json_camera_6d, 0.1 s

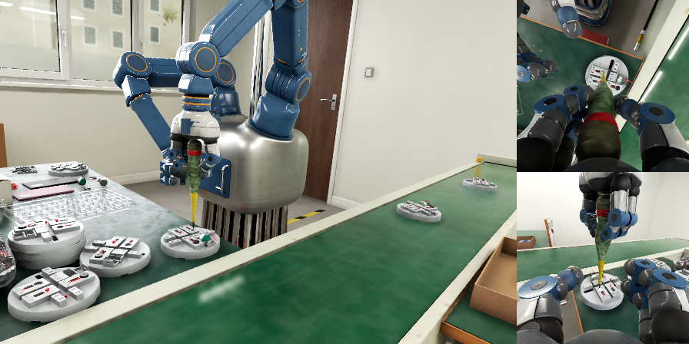R -176 5 877, 33 25 -91, -94 1 -33, 48, tips 0 -36 116, 15 34 118, -15 34 118. L -139 -18 777, -7 97 24, 92 16 -36, 19, tips 0 23 115, 16 -19 117, -15 -17 116. Camera 360, 8 -97 -24
{"right": {"position": [-0.176, 0.005, 0.877], "rotation": [0.076, -0.968, -0.237, -0.942, 0.008, -0.334], "gripper": 0.048, "thumb": [0.000, -0.036, 0.116], "index": [0.015, 0.034, 0.118], "middle": [-0.015, 0.034, 0.118]}, "left": {"position": [-0.139, -0.018, 0.777], "rotation": [0.388, -0.193, 0.901, 0.919, 0.159, -0.362], "gripper": 0.019, "thumb": [0.000, 0.023, 0.115], "index": [0.016, -0.019, 0.117], "middle": [-0.015, -0.017, 0.116]}}

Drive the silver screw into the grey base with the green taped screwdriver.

{"right": {"position": [-0.176, 0.005, 0.877], "rotation": [0.076, -0.968, -0.238, -0.942, 0.008, -0.334], "gripper": 0.048, "thumb": [0.000, -0.036, 0.116], "index": [0.015, 0.034, 0.118], "middle": [-0.015, 0.035, 0.118]}, "left": {"position": [-0.140, -0.019, 0.776], "rotation": [-0.062, -0.246, 0.967, 0.995, 0.057, 0.079], "gripper": 0.004, "thumb": [0.001, 0.011, 0.108], "index": [0.003, -0.006, 0.108], "middle": [-0.003, -0.008, 0.110]}}
